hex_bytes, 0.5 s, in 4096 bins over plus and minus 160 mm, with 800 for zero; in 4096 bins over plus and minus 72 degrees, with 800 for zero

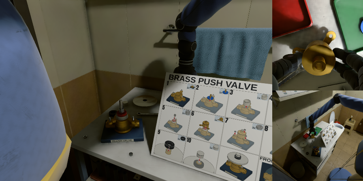R 208 410 751, 0 100 -1, 72 -1 -70, 58, tips 0 -40 176, 15 40 178, -15 40 178. Camera 1276, -2 42 91, 100 4 0

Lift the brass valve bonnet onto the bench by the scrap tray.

8017FC9298038027FAB508006E28538008EB82E8008EF838
